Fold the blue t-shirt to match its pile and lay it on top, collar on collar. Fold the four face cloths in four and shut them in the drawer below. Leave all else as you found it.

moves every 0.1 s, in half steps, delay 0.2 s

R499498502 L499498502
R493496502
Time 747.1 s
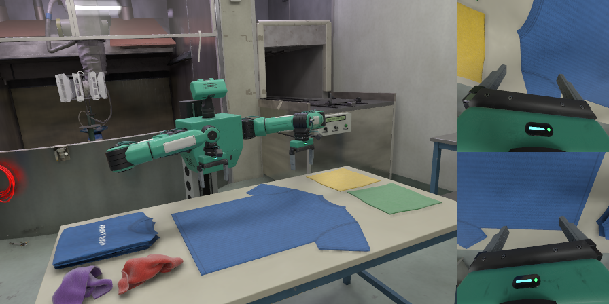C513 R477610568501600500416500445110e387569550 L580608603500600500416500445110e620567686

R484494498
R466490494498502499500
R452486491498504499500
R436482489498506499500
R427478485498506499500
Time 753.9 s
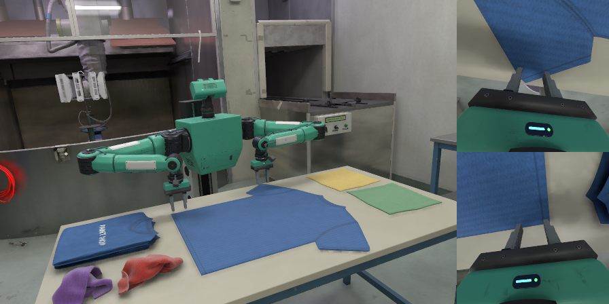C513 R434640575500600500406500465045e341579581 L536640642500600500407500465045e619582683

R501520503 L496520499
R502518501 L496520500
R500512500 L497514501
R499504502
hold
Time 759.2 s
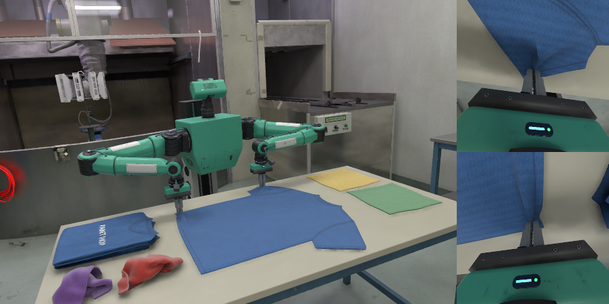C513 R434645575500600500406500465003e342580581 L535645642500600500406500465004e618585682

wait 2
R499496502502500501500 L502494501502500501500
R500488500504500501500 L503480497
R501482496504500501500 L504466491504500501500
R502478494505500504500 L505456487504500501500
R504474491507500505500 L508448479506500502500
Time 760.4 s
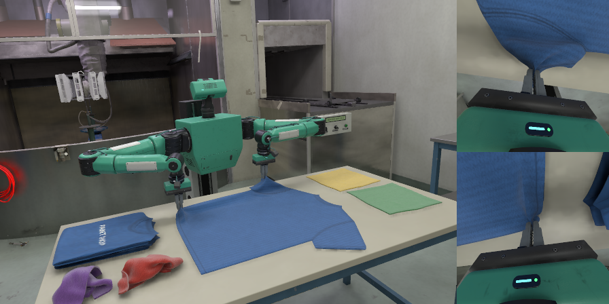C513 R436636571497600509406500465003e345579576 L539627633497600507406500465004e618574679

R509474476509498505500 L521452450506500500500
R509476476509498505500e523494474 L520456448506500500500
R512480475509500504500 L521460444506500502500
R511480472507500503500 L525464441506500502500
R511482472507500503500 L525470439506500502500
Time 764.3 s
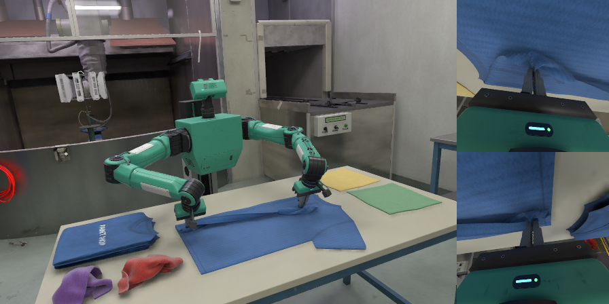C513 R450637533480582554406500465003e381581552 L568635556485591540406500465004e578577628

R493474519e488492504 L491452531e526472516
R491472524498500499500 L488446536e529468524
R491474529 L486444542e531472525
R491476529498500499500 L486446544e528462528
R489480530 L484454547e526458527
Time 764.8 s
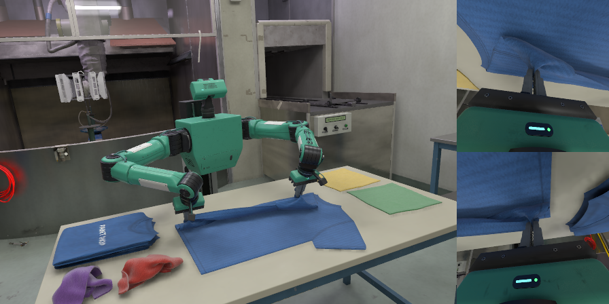C513 R448632538480583552406500465003e376579554 L565624563485591539406500465004e587569635

R488484532498500499500 L483458551e528466532
R487490534 L479466556e530478533
R488496536496500500500 L479472561e531484535
R488498536 L479480562e530488535
R488498536498500499500 L479482562e526486533
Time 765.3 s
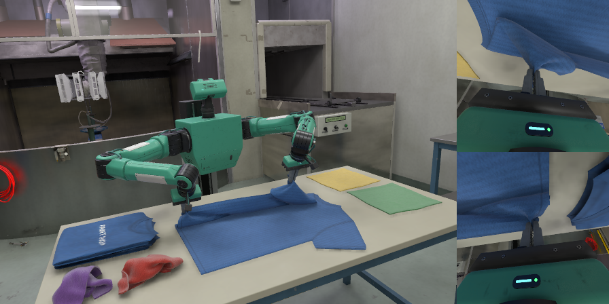C513 R445628546481584551406500465003e370577557 L560613577485591539406500465004e596560646

R487498536498500499500 L476484564e526492533
R487498536496500499500 L476486564e524492533
R488498536 L478488564
R488500536498498499500 L478490564
R488500532498498499500 L481494557
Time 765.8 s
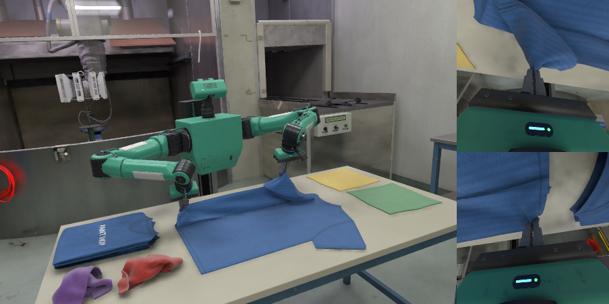C513 R442628555482586548406500465003e363577561 L554609593485591539406500465004e604556656

R490500526498500499500 L484496547
R495500519 L488498536
R497500514 L493498525
L497498514
hold
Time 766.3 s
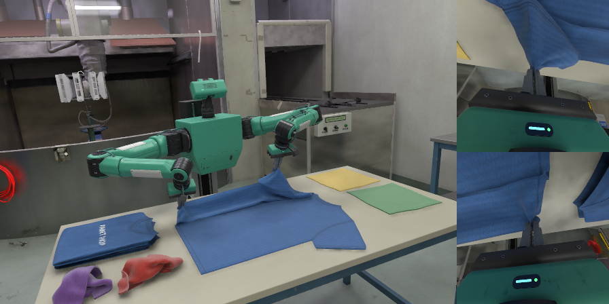C513 R439629561482586547406500465003e360578564 L549608606485591539406500465004e608556662

hold
hold
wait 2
R500496504
hold
hold
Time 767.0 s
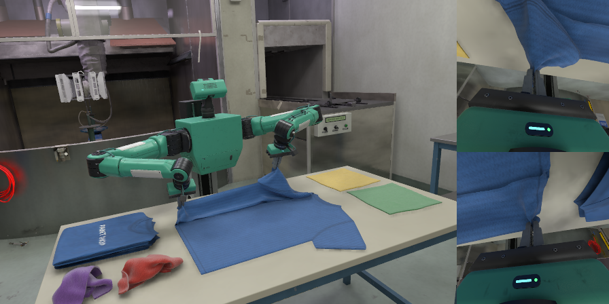C513 R439629562482586547406500465003e359578564 L549608606485591540406500465004e608556663

hold
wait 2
R499500504496500499500 L499502508498500499500
R499500508494500498500 L496506518496500499500
R498502512494500498500 L490510526493500497500
R497504514493500497500 L487514534489500496500
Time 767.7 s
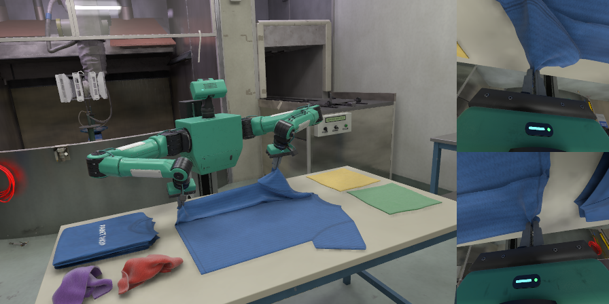C513 R439629562483587545406500465003e359578564 L548609608486591538406500465004e608556664

R494506515489500496500 L486520544487500495500e515498529
R494506517487500495500 L483526549485500494500e517498534
R495508519485500494500 L483528551485500494500
R496510518485500494500 L483530549485500494500
R494512517487500495500 L484532547485500494500
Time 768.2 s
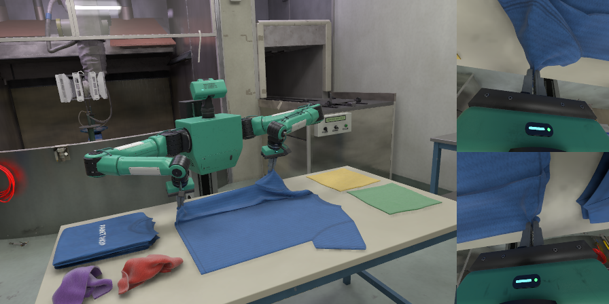C513 R437631566487592536406500465003e354578568 L544615619490596527406500465004e613556672

R494512517487500495500 L484534547485500494500
R495514519487500495500 L484534547487500495500
R495514519487500495500 L484536547489500496500
R495516519487498495500 L485540546489500496500
R494516517487500495500 L486540542488500498500
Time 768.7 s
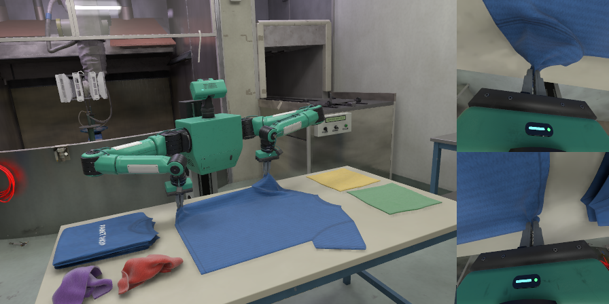C513 R436635570491597524406500465003e349578573 L539625631495599514406501465004e616559678

R494516517487500495500 L488534536490500498500e505512510
R496512516489500496500 L491530531493500497500
R498510512493500497500 L492522522494500498500
R497506507496500499500 L494516517496500499500
R499502504
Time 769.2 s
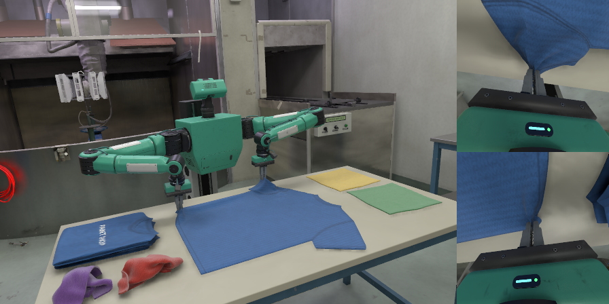C513 R435640574495599514406500465003e345578577 L536634639498600506406500465004e617563680

hold
hold
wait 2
R500494500 L503492499
R501492496503500503500 L505484493504500501500
R503488493507500505500 L508476486506500502500
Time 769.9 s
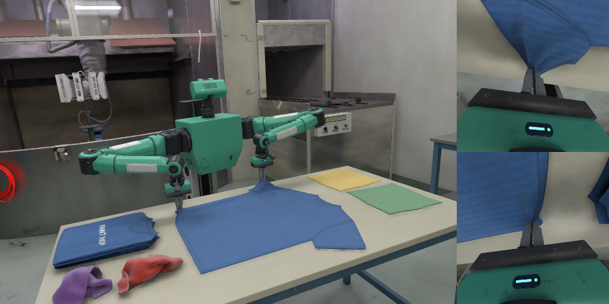C513 R434640574495599514406500465003e345578577 L536635640498600505406500465004e617563680

R504486491511500504500 L510468480507500503500
R507482488513500505500 L511460472509500504500
R508480486515498506500 L513454466511500504500
R506480483517498506500 L517454461514500503500
R507482481517500506500 L518458458514500503500
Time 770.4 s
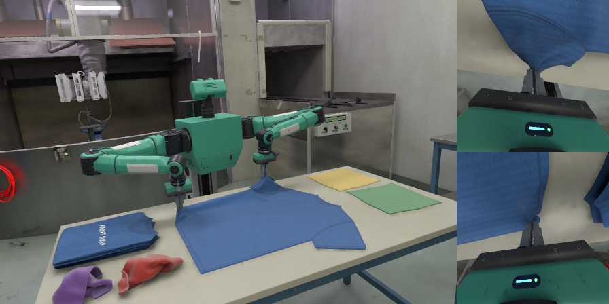C513 R436636571491597524407500465003e349578573 L539626633495599513406500465004e616559679

R507486481514500508500 L517464455513500505500
R507488481514500508500 L518470453513500505500e485490471
R510488480517500506500 L518472451513500505500e484490468
R510488480517500506500 L519474449515500506500e485496466
R508490478517500506500 L521476450515500506500
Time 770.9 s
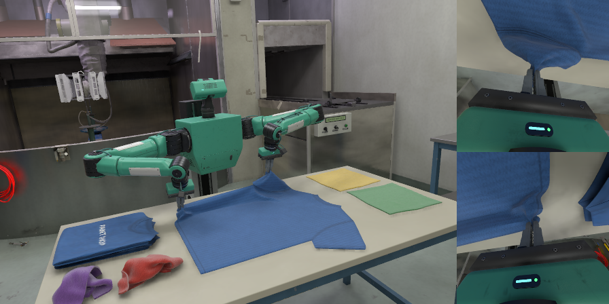C513 R438633565485591539406500465003e355578567 L543616620490596526406500465004e613556673

R508490478515500506500 L522480448513500505500
R508490478515500506500e533496476 L520482448513500505500
R510492480514500508500 L522486448516500504500
R510494480516500508500 L522494448516500504500
R510498480517498506500 L522500446515500506500e470508450
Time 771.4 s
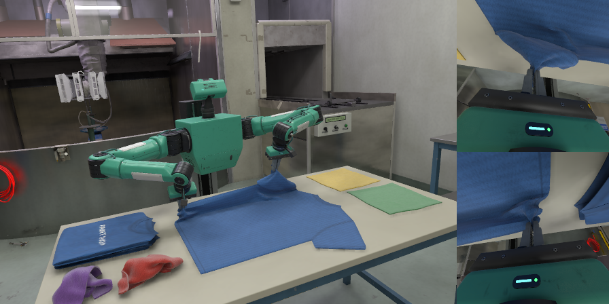C513 R440630558481583552406500465003e363578561 L549611605485591540406500465004e607557662

R508500479517498506500 L520510448515500506500e466506449
R507502481515500506500 L519516449513500505500e462498449
R506504483515500506500 L520526454513500505500e460504448
R506506483515500506500 L519528456513500505500e460520448
R508506484516500508500 L519532456513502505500e454520446
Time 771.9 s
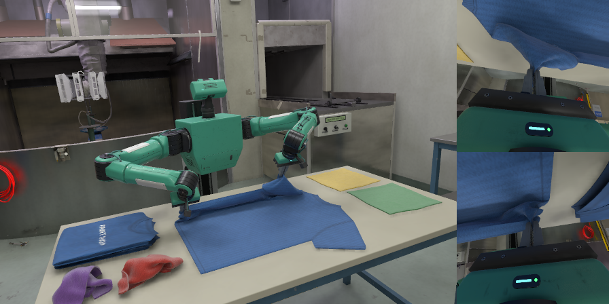C513 R442631553476572565406500465003e371580556 L555614591480583552407500464004e598558649

R508506486516500508500e539502481 L518536458513502505500e448520444
R507508488517500506500e542486480 L515538461512500502500
R506510489515498506500e544482480 L513542466512500502500
R505510491513500505500e539482483 L512540473509500504500
R503508493511500504500e535484486 L510536480507500503500e453524461
